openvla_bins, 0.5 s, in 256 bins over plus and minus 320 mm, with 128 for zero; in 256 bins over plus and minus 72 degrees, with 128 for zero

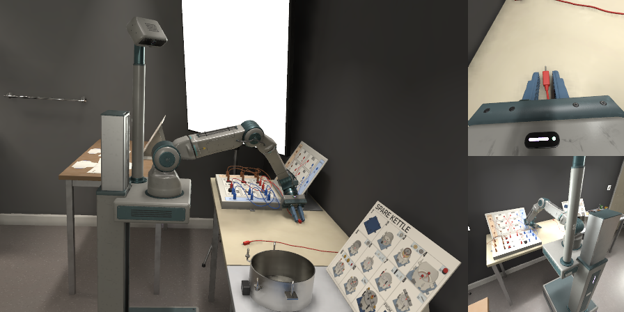R 299 289 1781, 19 76 -62, -96 0 -29, 23. Base. Camera 683, 7 -97 -23

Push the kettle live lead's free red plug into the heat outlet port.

128 128 128 128 128 129 0 128 128 128
